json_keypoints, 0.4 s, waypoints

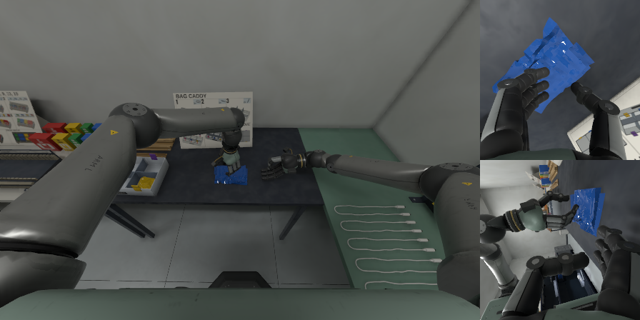R 584 -103 874, 1 98 -21, -1 -21 -98, 21, tips 0 27 111, 23 66 147, 0 66 147, -23 65 147. L 628 60 809, 14 13 -98, 74 65 19, 35, tips 0 27 145, 23 -25 147, 0 -26 146, -23 -25 146. Base. Head 0 49. Camera 134 -2 1430, 66 0 -76, 0 -100 0
{"right": {"points": [582.3, -220.6, 899.2, 583.8, -99.0, 894.1, 583.5, -107.5, 854.1], "thumb": [0.0, 27.0, 111.0], "index": [23.0, 65.7, 146.7], "middle": [0.0, 65.5, 146.6], "ring": [-23.0, 65.5, 146.7]}, "left": {"points": [611.8, 44.5, 927.0, 648.6, 78.3, 814.5, 608.1, 42.6, 804.0], "thumb": [0.0, 27.1, 144.9], "index": [23.0, -25.2, 146.7], "middle": [0.0, -25.6, 146.3], "ring": [-23.0, -25.4, 146.5]}, "base": [0.0, 0.0, 0.000], "head": [0.000, 0.852]}

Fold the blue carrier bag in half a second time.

{"right": {"points": [582.2, -220.4, 899.2, 583.7, -98.8, 893.9, 583.4, -107.3, 854.2], "thumb": [0.0, 26.7, 111.1], "index": [23.0, 65.6, 146.6], "middle": [0.0, 65.1, 146.3], "ring": [-23.0, 65.6, 146.6]}, "left": {"points": [611.0, 43.7, 901.7, 647.9, 77.7, 789.3, 607.1, 41.8, 778.7], "thumb": [0.0, 26.3, 144.8], "index": [23.0, -25.4, 146.8], "middle": [0.0, -25.7, 146.5], "ring": [-23.0, -25.3, 146.8]}}
